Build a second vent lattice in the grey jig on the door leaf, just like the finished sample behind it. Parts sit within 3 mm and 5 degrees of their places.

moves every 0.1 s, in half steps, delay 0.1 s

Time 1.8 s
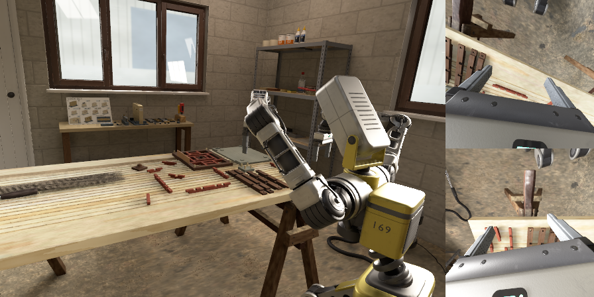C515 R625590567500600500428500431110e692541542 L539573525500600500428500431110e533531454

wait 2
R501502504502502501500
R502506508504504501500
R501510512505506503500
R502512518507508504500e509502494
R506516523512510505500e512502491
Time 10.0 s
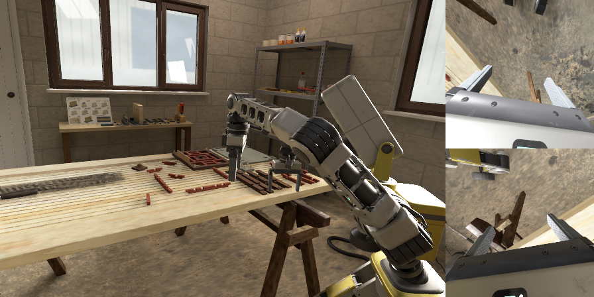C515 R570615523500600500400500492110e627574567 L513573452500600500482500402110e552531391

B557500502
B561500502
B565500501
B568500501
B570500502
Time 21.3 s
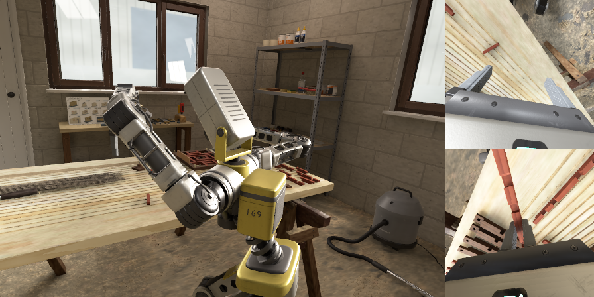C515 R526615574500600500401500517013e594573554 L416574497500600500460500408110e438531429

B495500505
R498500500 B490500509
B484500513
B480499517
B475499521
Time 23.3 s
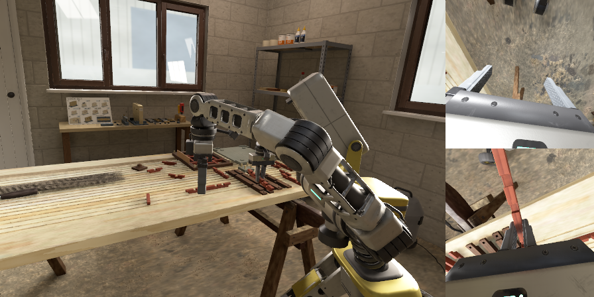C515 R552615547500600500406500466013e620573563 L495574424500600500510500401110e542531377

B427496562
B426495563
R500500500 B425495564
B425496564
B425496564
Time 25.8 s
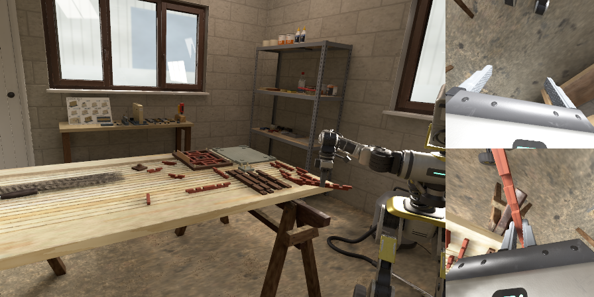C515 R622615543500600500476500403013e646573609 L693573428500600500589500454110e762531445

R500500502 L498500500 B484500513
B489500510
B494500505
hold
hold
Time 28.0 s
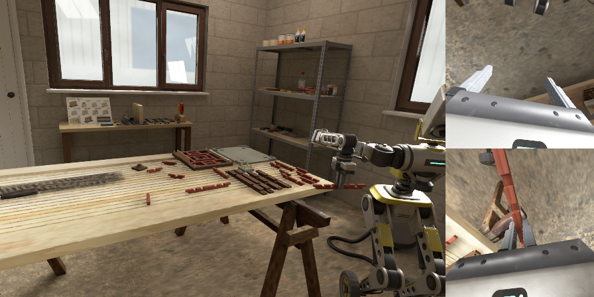C515 R641615539500600500518500402013e636573610 L752574462500600500600500493110e808531506

B438495582
B437495583
B438495582
R500500500 L500498502 B439496581
B440496580
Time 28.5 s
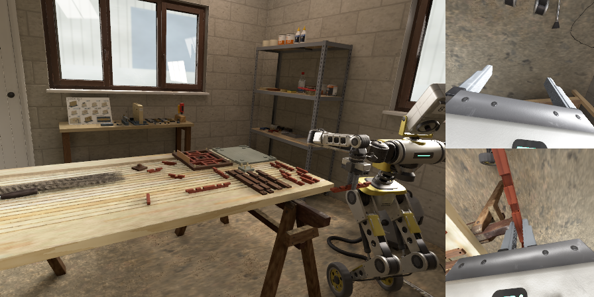C515 R655615540500600500547500412013e629573606 L784574501500600500597500524110e824531560

B441496577
B444496573
L498500499 B448496569
B452497564
B457498558
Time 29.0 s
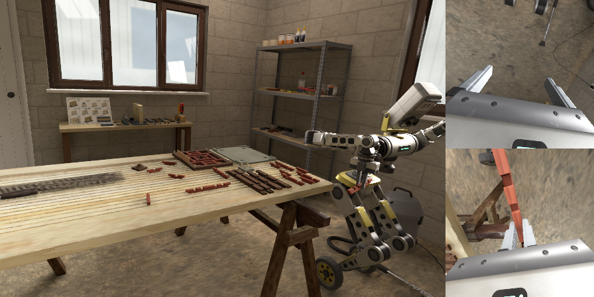C515 R667615545500600500570500428013e623573600 L802573544500600500586500550110e824531611

B461498551
B466499544
R498500500 B472499536
L500500498 B479499529
B485500521
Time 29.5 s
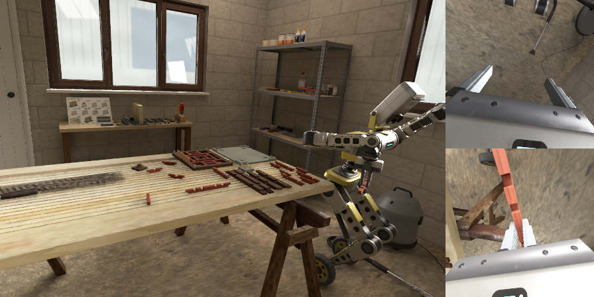C515 R674615550500600500582500442013e621573596 L806573573500600500576500565110e816531644

B491500512
R498500500 L500502500 B496500503
L500502498 B494500497
B486500492
B477500487
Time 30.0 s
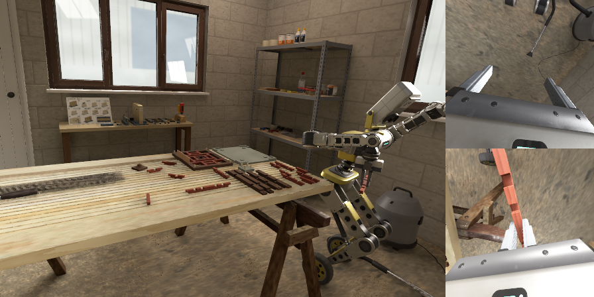C515 R674615551500600500584500446013e619573597 L806574579500600500573500568110e812531651

B468501482
B460501478
L498498500 B453501474
B447501470
B442502466
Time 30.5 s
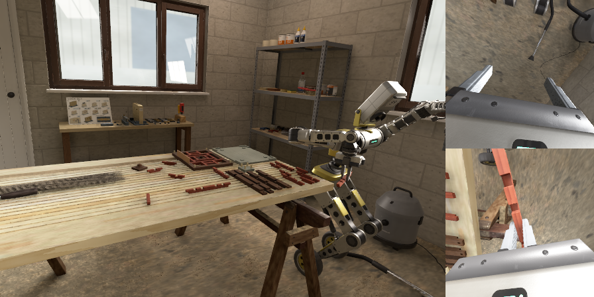C515 R655615569500600500580500440013e603573618 L788573588500600500578500563110e799531658

B437502464
B434503462
B432503461
B430503460
L500500500 B430502460
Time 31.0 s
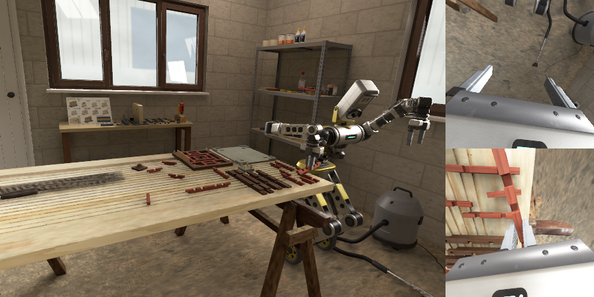C515 R621615606500600500571500429013e577573662 L756573606500600500586500552110e777531674

B431502460
R500500500 B433502462
B436502464
B441502466
B446502469
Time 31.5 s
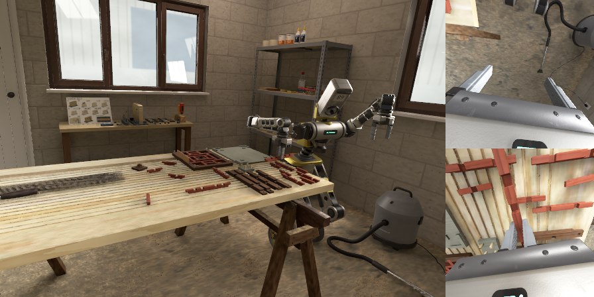C515 R591615651500600500560500420013e556573712 L724573631500600500592500539110e755531695

B452502472
B459501476
B467500481
B475500486
R501500498 L502502500 B483500490
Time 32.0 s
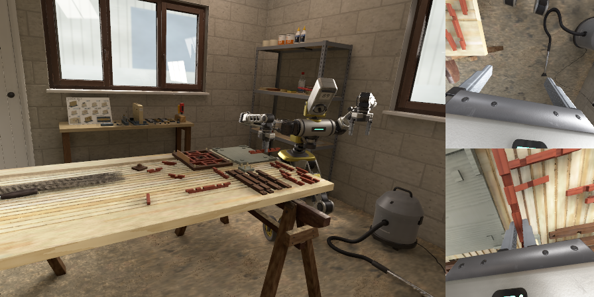C515 R575615683500600500551500414013e546573747 L705573650500600500596500529110e742531710

B492500495
hold
L501500498
hold
hold
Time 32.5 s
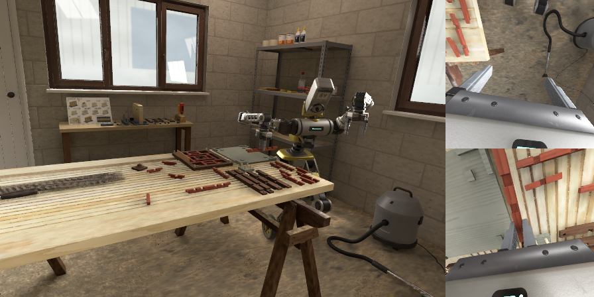C515 R572615688500600500550500413013e544573753 L702574653500600500596500527110e741531713

hold
hold
B500500498
B501500494
B501500489
B501500484
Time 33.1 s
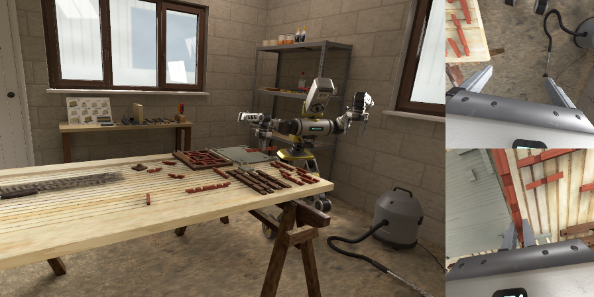C515 R572615689500600500549500413013e544573754 L701573653500600500596500526110e740531713

B501500478
B502500472
B502500467
R498500500 B503500463
L498500500 B503500458
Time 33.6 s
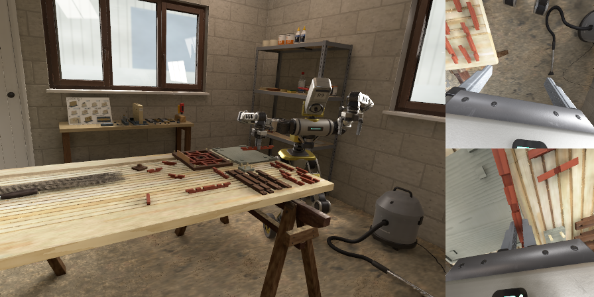C515 R565615698500600500540500408013e544573764 L690573649500600500599500517110e736531705

B503500454
R500500502 B503500449
B504500445
B504500440
B504499436
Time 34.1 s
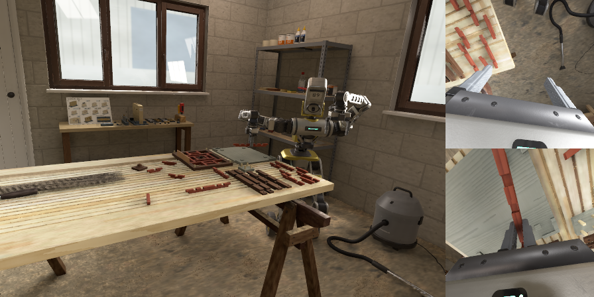C515 R555615717500600500522500402013e547573785 L669573644500600500600500498110e725531692

B504499433
L498500500 B505500430
B505500427
B505500424
B505499422
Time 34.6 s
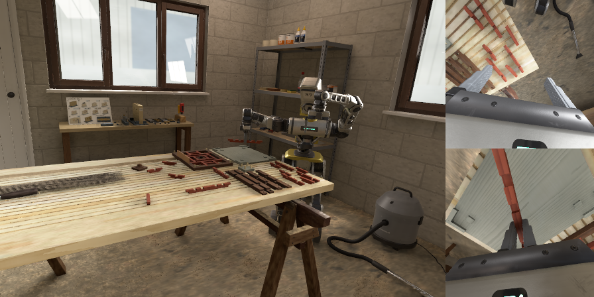C515 R548615745500600500496500400013e558573812 L638574645500600500596500472110e705531677

B506500419
B506500418
B506500416
R500500502 B505499415
B505499414
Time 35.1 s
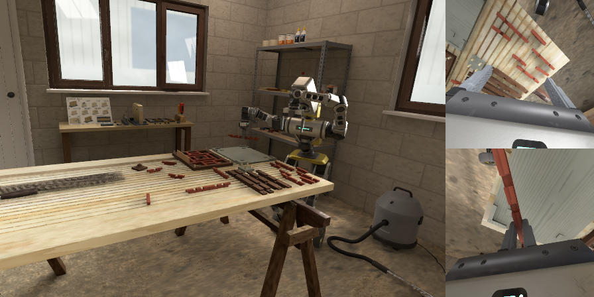C515 R548615779500600500465500406013e578573839 L604573656500600500583500444110e678531666

B506499414
B506500413
B506500413
B506500414
B506499416
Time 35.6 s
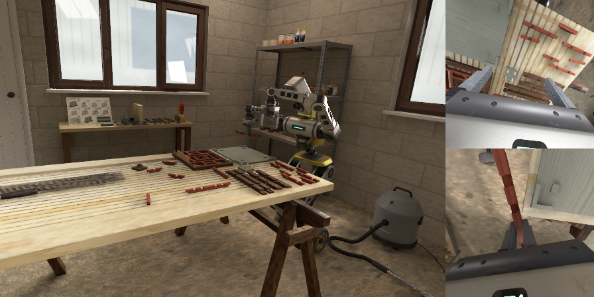C515 R561615813500600500437500423013e609573861 L574573679500600500560500420110e647531664

B506499417
B505500418
B505500419
B505500421
B505499424
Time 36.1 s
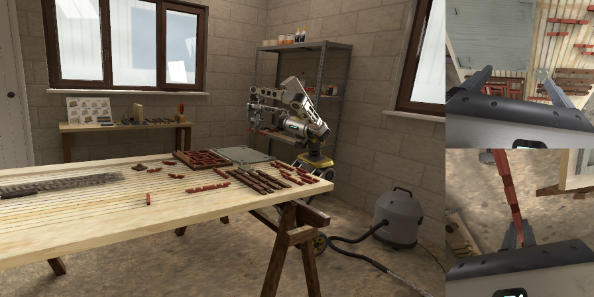C515 R582615840500600500416500446013e643573870 L553573708500600500532500405110e618531672

B505499427
B505500430
B505500434
B504500437
R498500500 B504500441
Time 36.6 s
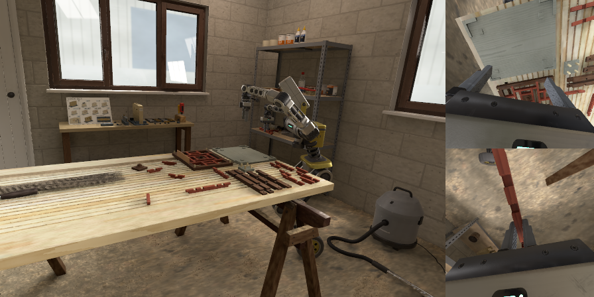C515 R606615856500600500405500470013e673573870 L543573737500600500506500400110e595531686

B504500445
B503500449
B503500454
B503500458
L498500499 B503500463
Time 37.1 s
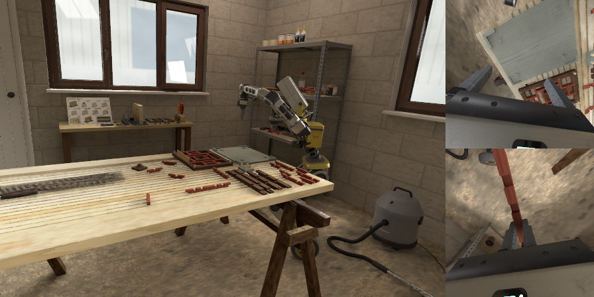C515 R626615865500600500401500489013e695573864 L541573760500600500487500401110e582531699

B502499468
B501499474
B501500479
R498500499 B501501484
L500500498 B501500489
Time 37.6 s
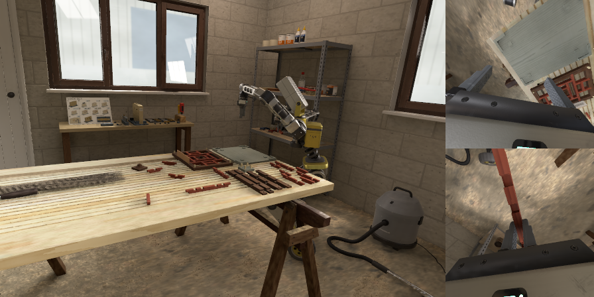C515 R637615867500600500400500499013e707573860 L542573772500600500476500403110e576531708

B501500494
hold
L500500498
R500498500
hold
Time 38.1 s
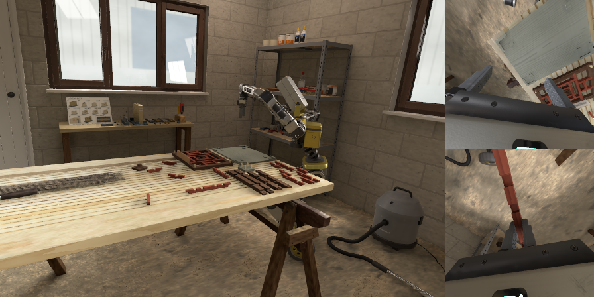C515 R638615867500600500400500501013e709573859 L542573773500600500475500403110e574531710

hold
L499502496500498500460
L501508479500490500460
L502514456500482500460
L501522430500472500463
L500528409500462500500
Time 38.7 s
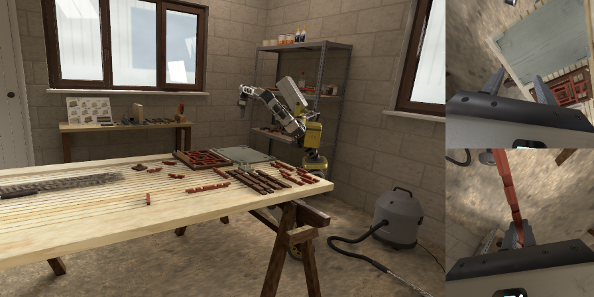C515 R638615867500600500400500501013e708573859 L542575768500600500482500402062e574530704

L502532401500458500500e516492405
L502532401500458500500e521496408
L503532403500458500500e522504412
L503532403500458498500e515520412
L502532401500458498500e510534409
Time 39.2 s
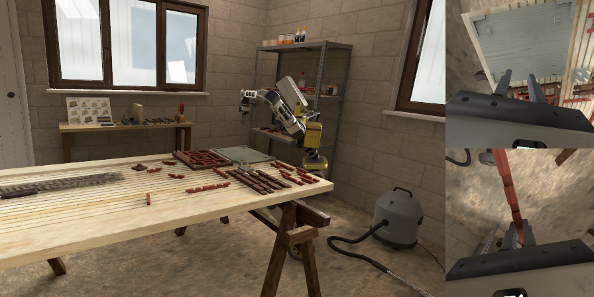C515 R638615867500600500400500501013e708573859 L543584740500600500523500403034e579531675

L502532401500458500500e510548407
L502532401498458500500e516550414
L503532403498458500500e519558417
L503530403500458500500
L500532401500458498500e529562427
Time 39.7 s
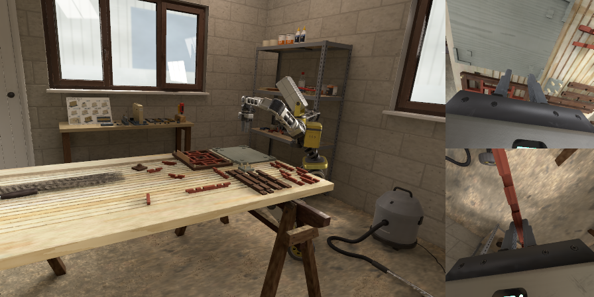C515 R638615867500600500400500501013e708573859 L544592716499600500556500417034e583542655

L500532401500460498500e531568435
L503534403498460500500
L503532403498458500500
L503530403500458500500
L502532401500458498500
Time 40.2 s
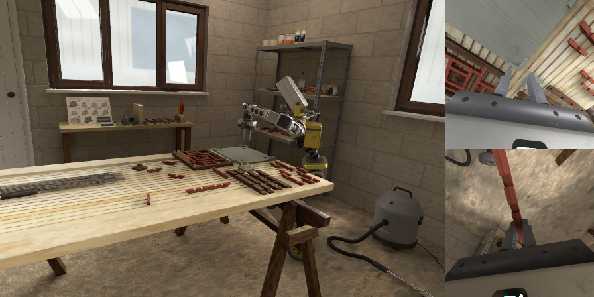C515 R638615867500600500400500501013e708573859 L544601689500600500584501445034e593560637

L502532401498458499500
L500532401498458500500
L500532401498458500500
L500532401498458500500
L500532401498458500500
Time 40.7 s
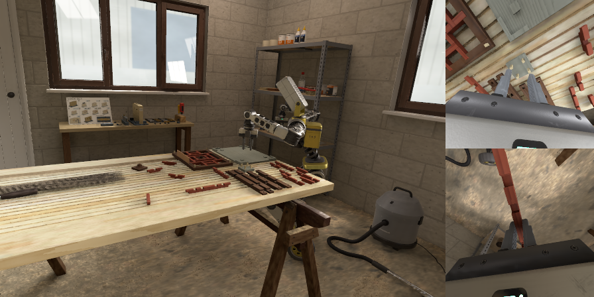C515 R638615867500600500400500501013e708573859 L545610662500600501598500482034e604579628

L502532401498458500500e533530490
L502532401500460498500e532524494
L502532399500460498500e524520496
L498532402498458500500e520512497
L501534403498458500500e516502496
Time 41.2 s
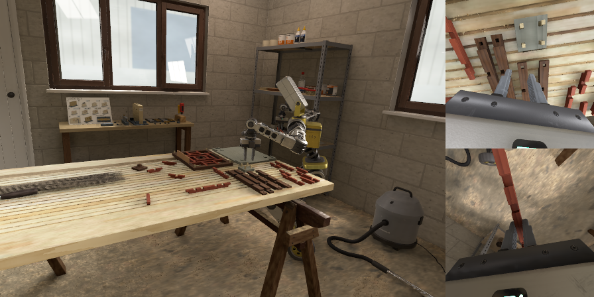C515 R638615867500600500400500501013e708573859 L546619635501600501598499521034e613589626

L500532407498462500500e508500498
L499526428498470500500
L497518453499480502500
L499508478499490502500
hold
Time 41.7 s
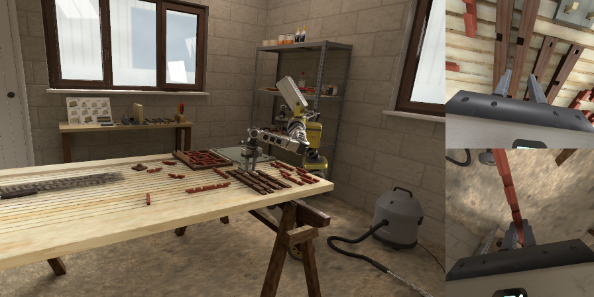C515 R638615867500600500400500501013e708573859 L547627615500600501586499550034e616589626

hold
hold
hold
L503520489
L507540480
L508550484
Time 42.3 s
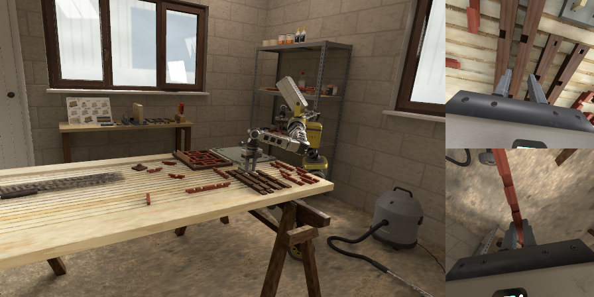C515 R638615867500600500400500501013e708573859 L547628613500600500586500551034e616590626

L502544493500502498500
L500534498
L500524500500500500500
hold
hold
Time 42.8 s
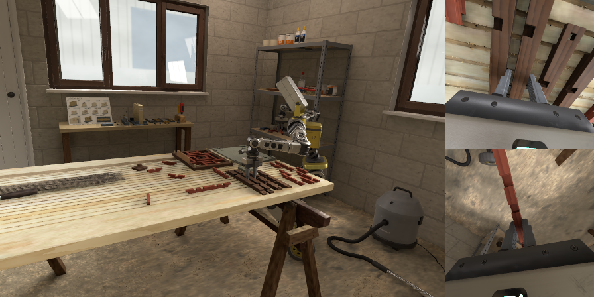C515 R638615867500600500400500501013e708573859 L548639611501600500586500551034e618591626

L500500500
hold
L500500500500500500465
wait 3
L500496500
L500476500e494506501
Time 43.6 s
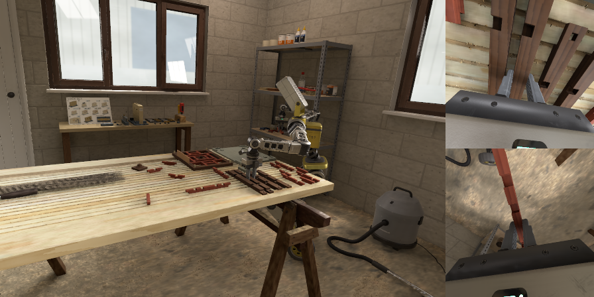C515 R638615867500600500400500501013e708573859 L548639611500600500586500551027e618591626

L500448500
L500418500
L500404500
L498418500
L500444500
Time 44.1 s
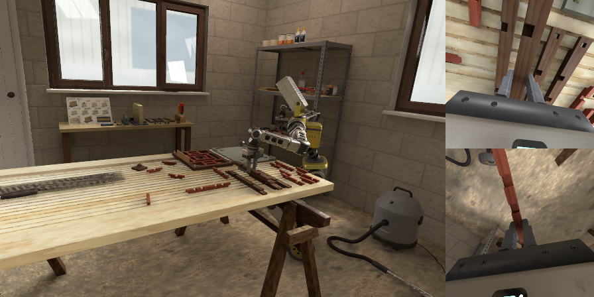C515 R638615867500600500400500501013e708573859 L548623611500600500586500551027e615589626

L500458500
L500458500
L500458500
Re500500498 L500466500e496478501
L500474500e500476498
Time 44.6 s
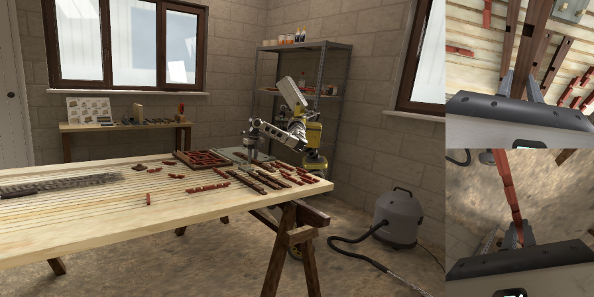C515 R638615867500600500400500501013e708573859 L548610611500600500586500551027e612585626

Re500494498 L500478500e500476500
Re500496498 L498478500e500478500
Re500500498 L500482500e500482500
L500480500
L500484500
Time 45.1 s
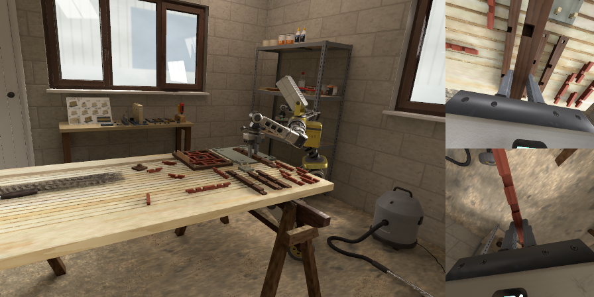C515 R638615867500600500400500501013e709572859 L548604611500600500586500551027e611579626

hold
L500498500
hold
hold
Re500500498 Le506492499
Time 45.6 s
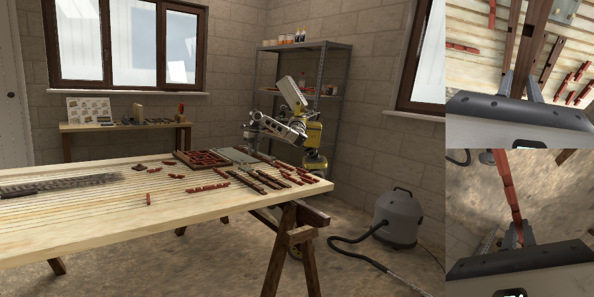C515 R638615867500600500400500501013e709572859 L548602611500600500586500551027e611578627

L499500504
L488502517
L471504540
L455510569
L444514598
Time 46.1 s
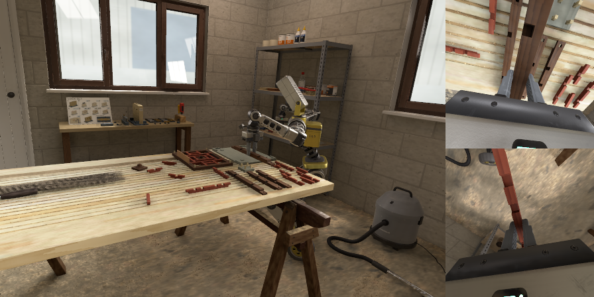C515 R638615867500600500400500501013e709572859 L545603615500600500586500551027e609578627

L438516624
L440516649
L449516669500500502500
L463516684e425512539
L483516692e425508547
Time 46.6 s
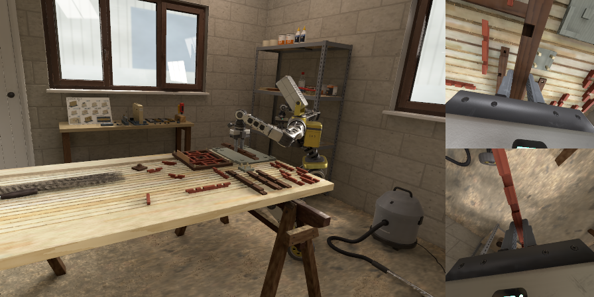C515 R638615867500600500400500501013e709572859 L529607650500600499586500551027e593581633

L505514688e429508553
L525514677e437508553
L540512661e442506556
L549510640e449506554
L553510615e459504549
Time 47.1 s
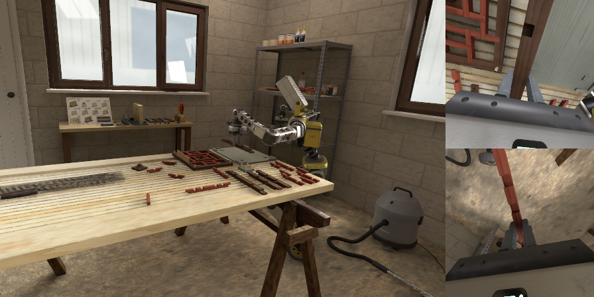C515 R638615867500600500400500501013e709572859 L531612699499600499586501551027e574583647

L551508588e467502543
L541506564
L526502539
L515500517
hold
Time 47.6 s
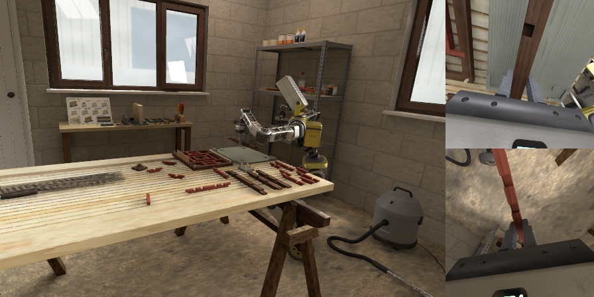C515 R638615867500600500400500501013e709572859 L543614721500600500586501551027e566584658

L500500500
hold
hold
L509484512e495482505
Re498500500 L521466528e489462515
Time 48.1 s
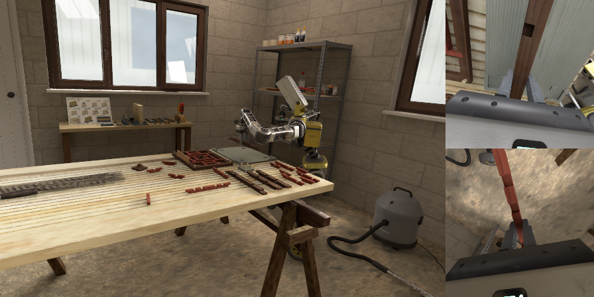C515 R638615867500600500400500501013e709572859 L543614722500600500586500551027e566584658

L537454549e483444531
L548452562e481432542
L555460573e483426549
L560474578e488426552
L561488580501500498500e487444563
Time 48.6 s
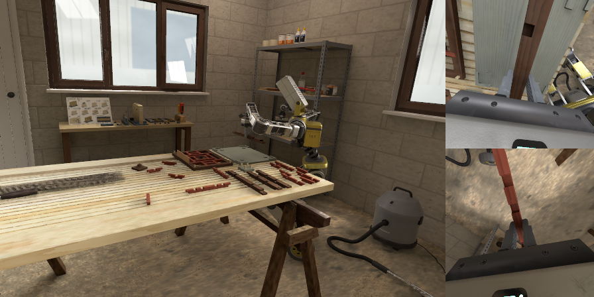C515 R638615867500600500400500501013e709572859 L554603735499600500586501551027e562569667

L558496576
L543500557
L527498535
L513498517
hold
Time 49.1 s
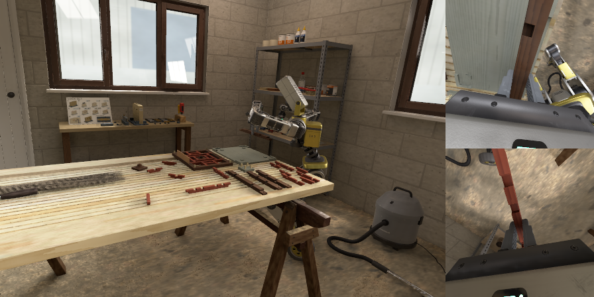C515 R638615867500600500400500501013e709572859 L566602752500600500586500551027e558560682

hold
hold
hold
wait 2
L505516503
L510536506
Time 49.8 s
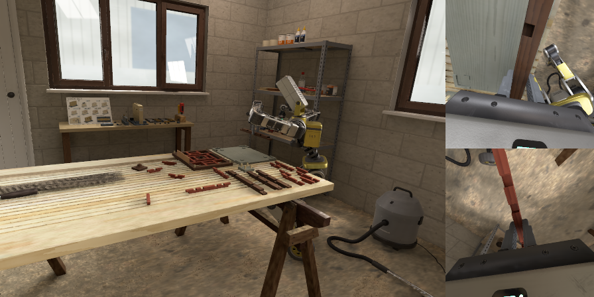C515 R638615867500600500400500501013e709572859 L567602753500600500586499551027e558560682

L515560509
L517576512
L520582514
L520576514
L516554508
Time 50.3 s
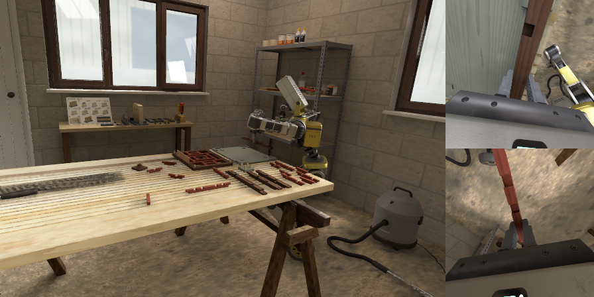C515 R638615867500600500400500501013e709572859 L571620756501600500586500551027e556568685

L510532506
L505514503
hold
hold
hold
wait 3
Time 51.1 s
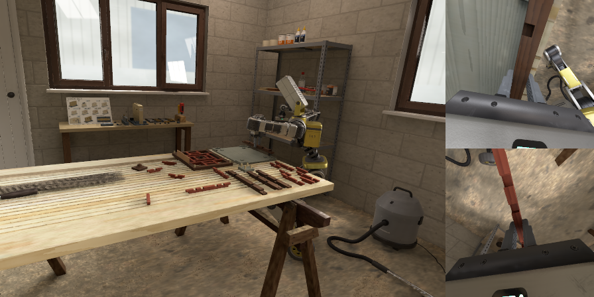C515 R638615867500600500400500501013e709572859 L573627757501600500586499551027e555572687

L498514500
L498526500
L500530500
L502526500e500506500
L500522500
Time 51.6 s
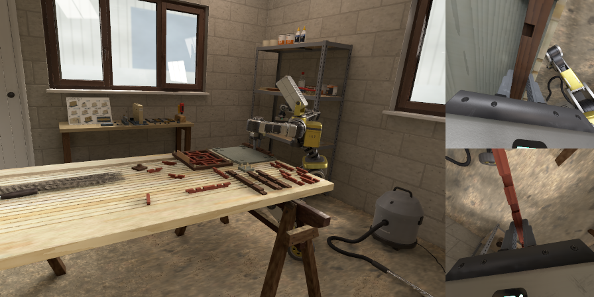C515 R638615867500600500400500501013e709572859 L573632757501600500586499551027e555575687

L500516500
L500514500
L500514500
L500510500
L500508500498500500500
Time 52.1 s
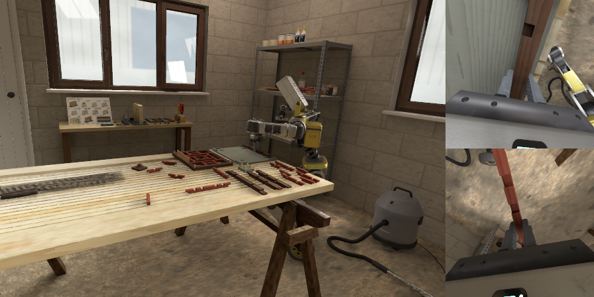C515 R638615867500600500400500501013e709573859 L573636757500600501586500551027e555576687

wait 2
L500506500
L500502498
hold
L501502498
L501504498
L500506500
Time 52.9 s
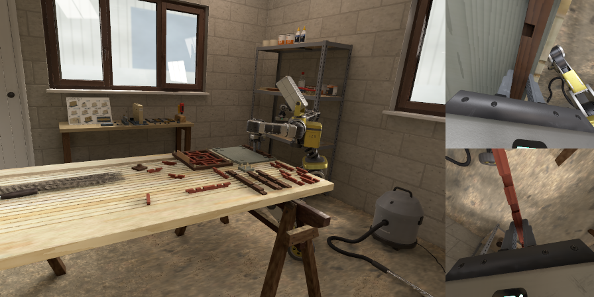C515 R638615867500600500400500501013e709573859 L573636757500600500586500551027e555576687

hold
hold
hold
L499502502502500501512
hold
L500502500
